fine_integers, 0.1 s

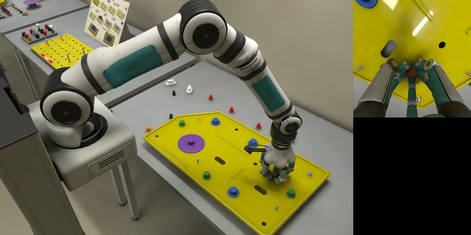R 569 -280 19, 0 0 -100, 99 -15 0, 17, tips 0 -17 146, 15 -6 145, 10 13 146, -10 13 146, -15 -6 146. Base. Camera -94 -666 885, 44 63 -64, 79 -61 -6
56900,-27964,1906,-23848,-20421,3,1677,0,-1681,14626,1484,-600,14546,959,1332,14581,-954,1276,14578,-1507,-584,14559,0,0,0

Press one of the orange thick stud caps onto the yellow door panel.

56987,-27772,3437,-23845,-20448,-12,1837,0,-1777,14526,1667,-570,14487,1110,1434,14533,-918,1351,14568,-1606,-582,14460,-5,2,0
